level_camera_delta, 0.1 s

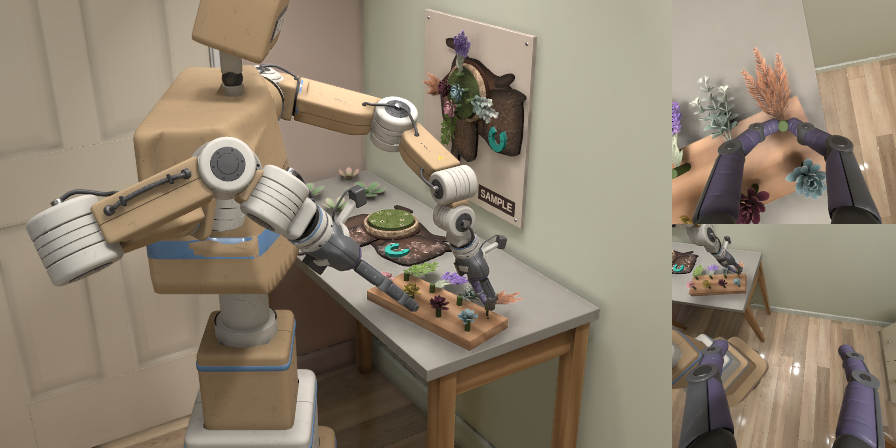R 39 573 1042, 54 74 40, 58 2 -81, 126, tips 0 -74 146, 0 74 147. L 301 919 1569, 35 93 13, 34 0 -94, 6, tips 0 11 146, 0 -12 146. Base. Camera 983, -1 42 91, 100 3 0

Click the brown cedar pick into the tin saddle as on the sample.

R500500500500500500500 L494467518499494501494t500490496i500517493 B500500500
